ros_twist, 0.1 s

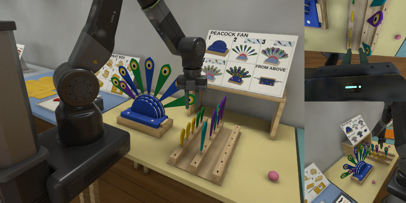R 385 -263 229, 0 -10 -100, 23 -97 9, 24. Base. Camera -319 -504 557, 79 47 -40, 53 -85 3

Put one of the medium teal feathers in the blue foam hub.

twist: {linear: {x: -0.053, y: -0.184, z: -0.044}, angular: {x: 0.25, y: -0.03, z: -0.56}}
gripper: {position: 0.024}
cmd_vel: {linear: {x: 0.000, y: 0.000}, angular: {z: 0.00}}
